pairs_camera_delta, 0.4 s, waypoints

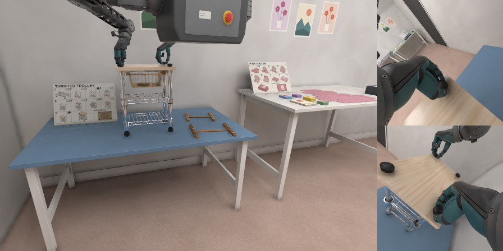R -168 -428 1430, -2 94 35, -89 14 -44, 22, tips 15 27 124, 24 64 126, 6 64 125, -10 40 64. L -378 -347 1187, 0 94 35, 5 -35 94, 23, tips 15 -26 124, 24 -64 126, 6 -64 125, -10 -43 56. Base. Camera 529, 2 -94 -34

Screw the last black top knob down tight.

R: position x=+0 y=-1 z=+0 rotation rx=-0.4 ry=+16.4 rz=+5.8 grip=-15 thumb thumb_x=+2 thumb_y=+20 thumb_z=-6 index index_x=-2 index_y=-10 index_z=-3 middle middle_x=-1 middle_y=-8 middle_z=-3 ring ring_x=+0 ring_y=+0 ring_z=-3 | L: position x=+0 y=+0 z=+0 grip=-15 thumb thumb_x=+1 thumb_y=-12 thumb_z=-3 index index_x=-1 index_y=+8 index_z=-2 middle middle_x=+0 middle_y=+4 middle_z=-2 ring ring_x=+0 ring_y=+0 ring_z=-1 | base forward=+0 left=+0 turn_left=+0.0
